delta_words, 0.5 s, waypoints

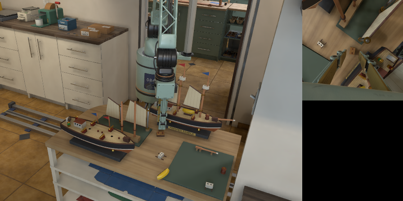R 84 750 1131, 0 100 1, -7 -1 100, 55. Base. Camera 1635, 2 49 87, 100 -4 0

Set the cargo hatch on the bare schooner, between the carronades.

R right 1 down 15 tipnear 1 B500500500
